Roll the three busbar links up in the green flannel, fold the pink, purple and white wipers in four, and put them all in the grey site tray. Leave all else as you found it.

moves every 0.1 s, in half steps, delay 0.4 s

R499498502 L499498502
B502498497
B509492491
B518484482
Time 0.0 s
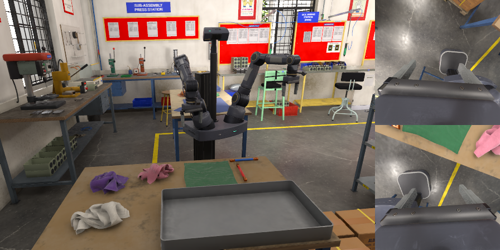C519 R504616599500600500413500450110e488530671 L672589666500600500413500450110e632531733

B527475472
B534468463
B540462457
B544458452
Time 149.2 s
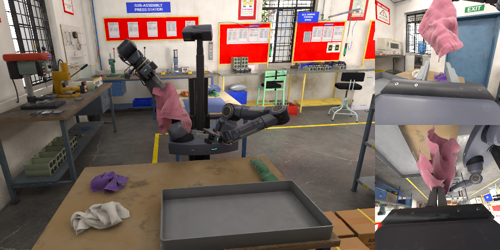C519 R473548533566575507489500599002e441536601 L505611548416469455453500588040e626597577

hold
L500498502
hold
hold
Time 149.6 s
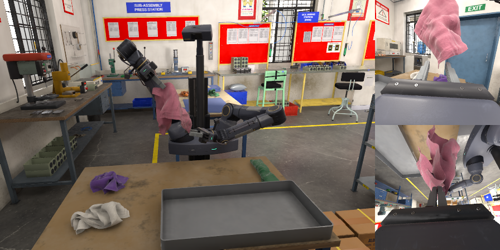C519 R473548533566575507489500599002e441536601 L498609545416469455453500588040e619596572

L502496501
L502492501500500500460
hold
hold
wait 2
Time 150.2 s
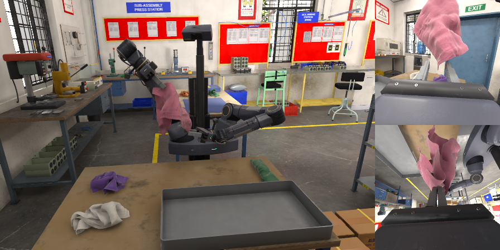C519 R473548533566575507489500599002e441536601 L497608545416469455453500588040e618596571

L500498502
hold
hold
hold
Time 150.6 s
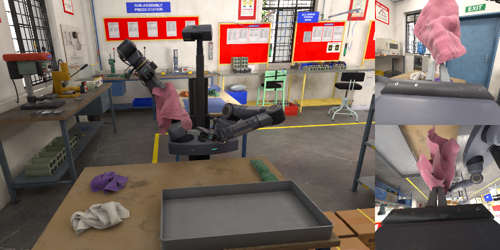C519 R473548533566575507489500599002e441536601 L497607545416469455453500588003e618595571

hold
hold
hold
hold
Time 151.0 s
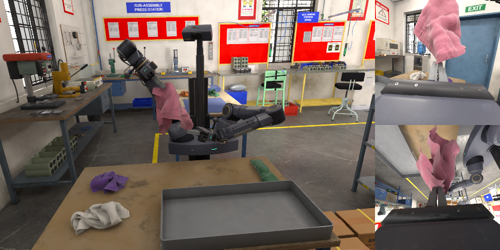C519 R473548533566575507489500599002e441536601 L497607545416469455453500588002e618595571

hold
hold
hold
hold
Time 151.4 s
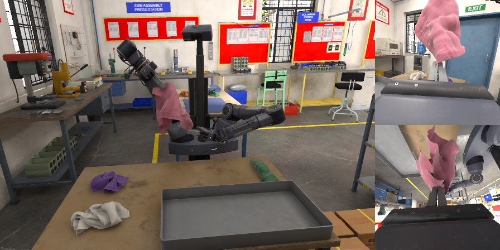C519 R473548533566575507489500599002e441536601 L497607545416469455453500588002e618595571

L503498503
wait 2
L500500502
L500498502
R500490502e500492498 L500490502e500492498
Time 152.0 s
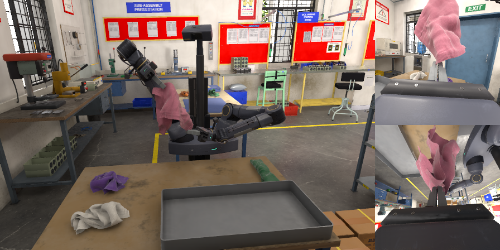C519 R473548533566575507489500599002e441536601 L497607545416469455453500588002e618595571

R500476502e500478498 L500476502e500476500
R501460504e501464496 L500460502e500462500
R501448504e502460493 L500448502e500450502
R500444502e502460491 L500444502e500448502
R500450502e501458494 L500450502e500454500
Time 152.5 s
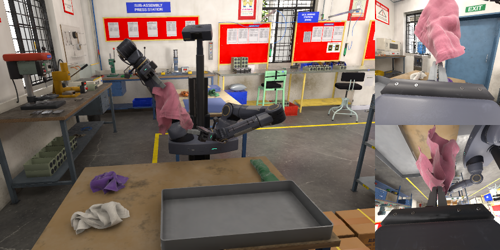C519 R473547533566575507489500599002e441536600 L497606545416469455453500588002e619594572

R502454501e501456498 L501454504e500456500
R503456503e500456500 L501456504e500458498
R501456504e500458498 L501456504e500458500
R499456502e500458498 L500456502e500460498
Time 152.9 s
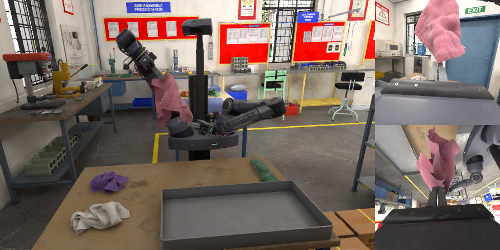C519 R473537533566575507489500599002e441528600 L497596545416469455453500588002e618585572

R500462502e500456500 L500462502e500464498
R502472501e499458504 L500472502e499472496
R501486504
hold
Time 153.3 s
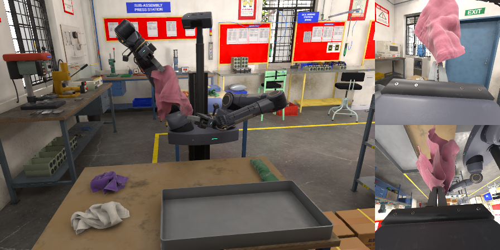C519 R473528533566575507489500599002e441519600 L497587545416469455453500588002e618575572

hold
hold
hold
hold
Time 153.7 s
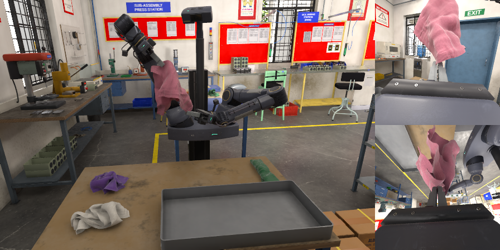C519 R473523533566575507489500599002e441511601 L497582545416469455453500588002e618570571

hold
hold
hold
hold
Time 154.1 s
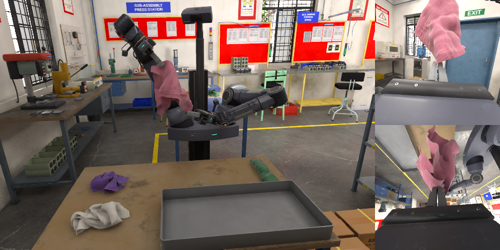C519 R473523533566575507489500599002e441511601 L497583545416469455453500588002e618570571

R500500502 L504494501501500498500
R499502502 L508490500502502493500
R494506501500500498500 L515482501505504486500
R490508502501500496500 L521476501508508482500
R486512501 L527470500509510477500
R486516501501500496500 L530466497510510475500
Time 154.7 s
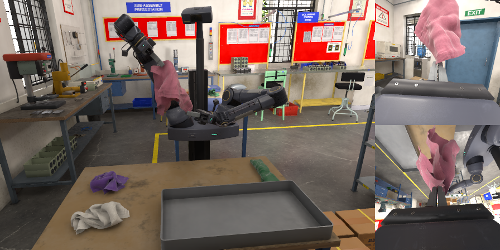C519 R473523533566575507489500599002e441511601 L497582545416470455453500588002e619569572

R485518499501500496500 L533464498513510470500
R485520499501502494500 L531462501515512468500
R488518501 L527468500511510470500
R490516500501500496500 L527472493510506475500e555638491
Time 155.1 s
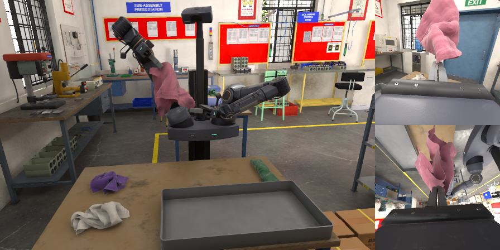C519 R471525533568573507489500599002e440512601 L501578544411483458457501590002e624556581

R492514500501500496500 L529474491509502477500e534632477
R492518500501500496500 L528472497510506475500e510572483
R493520504501500494500 L527468502511506470500e496510491
R495522503501500494500 L526466504513506468500
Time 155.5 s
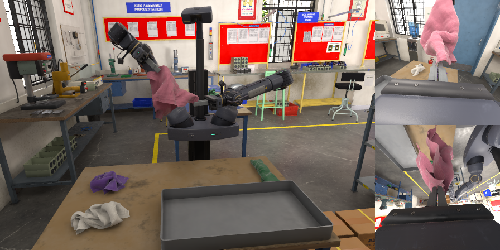C519 R468530532570571507490500599002e438512602 L507571544407506465465501594002e633552593

R497524503501500494500 L523470503511504469500
R500526502501500494500 L521470501511504469500
R502530501500500492500 L521470501511502469500
R503532503502500489500 L521470501511502469500
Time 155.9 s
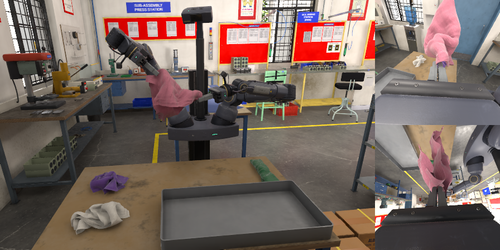C519 R467533532572569508489500599002e437512602 L513566542408522467466500594002e637568590

R503534503502502489500 L521470501511500469500
R505536503502502489500 L520470499512500466500
R507536504500500490500 L518472500511500469500
R507540504502500489500 L518472500511502469500e454452490
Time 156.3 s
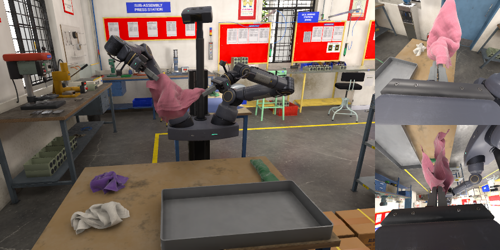C519 R466539532576564508489500599002e436512603 L518559542416547473469500595002e634558590

R509540504502500489500 L519472502511502469500e450454488
R509540502502500491500 L517474502511502469500e448456488
R509540504500500492500 L517476502509502469500e448458490
R511542503501500494500 L517480502507502471500e450464489
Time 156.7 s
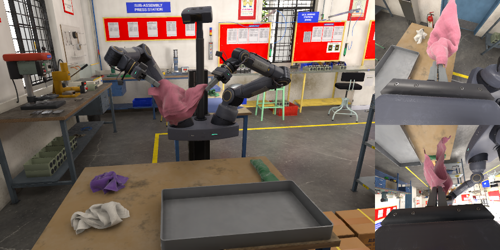C519 R467547532581558509489500599002e435512604 L522553541429567478469499595002e626545590

R511540503501500496500 L515482503506502472500e452470489
R514540505 L511484503504504474500
R515540504 L509488504502504475500
R524542506 L509490504500504475500
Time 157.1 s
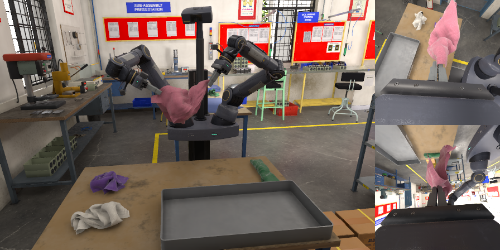C519 R469554532584553509489500599002e434513603 L525548541443581484470498595002e616536588

R531546507 L509490504498506474500
R536546506 L509492502496506474500
R538544505 L509492502494506475500e464472511
R536542506 L507494502493504479500e467470518
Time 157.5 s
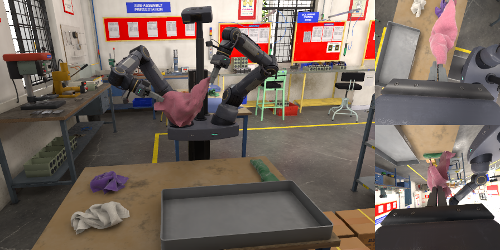C519 R472564532586550510489500599003e433514602 L528545541461591489472500596002e607530586

R532536507500500500510 L505494505494504483500
R524526506500500500504 L505496505495502487500e482484511
R514518505500500500510
R505512503
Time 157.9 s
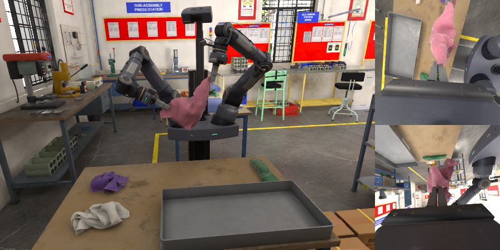C519 R478574533586550510489500599003e433515600 L530543541478597488477507597002e599525586

R502508501500502500515 L500500502500502500500
R502504501
R500504502498500500524
R500504502
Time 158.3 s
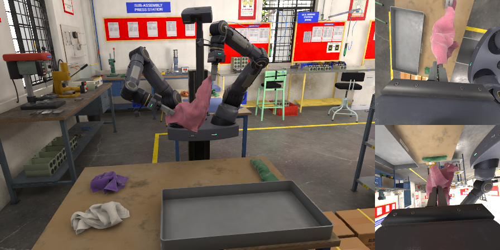C519 R483580534586550510489500599007e433516598 L530542542487598484479513597002e595521589

R501504504500500500509
R501502504
R500502502500500500509
hold
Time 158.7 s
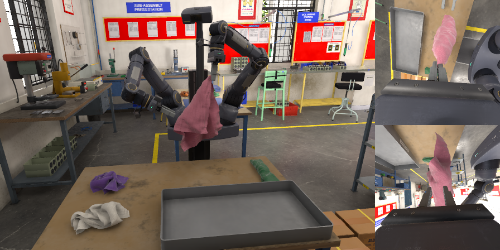C519 R484582534586550509489500599028e433516598 L530543541487598485480513597002e595522589

hold
hold
hold
hold
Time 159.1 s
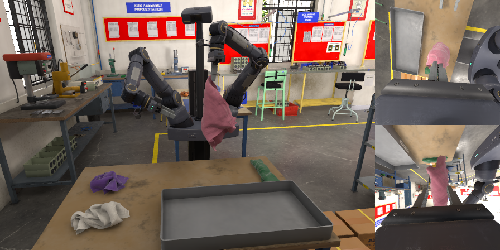C519 R483583534586550509489500599047e433516598 L530543541487598485480513597002e595522589

R505498503
hold
hold
R501498504
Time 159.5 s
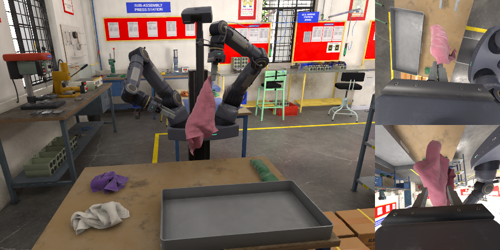C519 R483583534586550509489500599050e433516597 L530543541487598485480513597002e595522589

hold
hold
hold
hold
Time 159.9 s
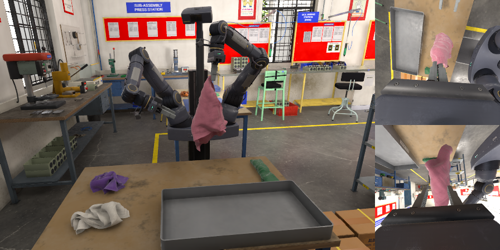C519 R484583534586550509489500599050e433516597 L530543541487598485480513597002e595522589

hold
hold
R492506500500500498500
R479514499
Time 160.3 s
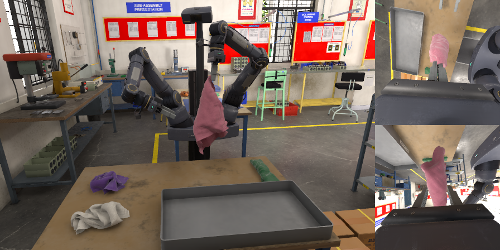C519 R484583534586550509489500599050e433516598 L530543541487598485480513597002e595522589

R460526497501500494500
R450534498500500492500
R444542497502500491500
R446540497501500494500
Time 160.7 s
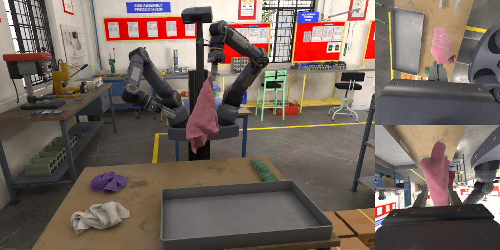C519 R483583534586550509489500599050e433517597 L530543541487598485480513597002e595522589

R456530498501500494500
R469520499
R485510499
R497502503500500500500
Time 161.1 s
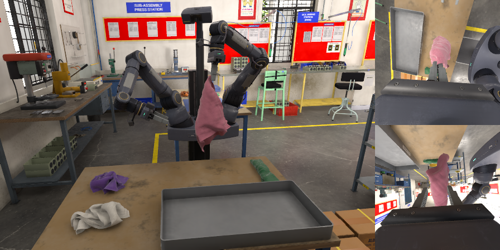C519 R473590533589545510489500599050e428521593 L530543541487598485480513597002e595522589

hold
hold
R502500501
hold
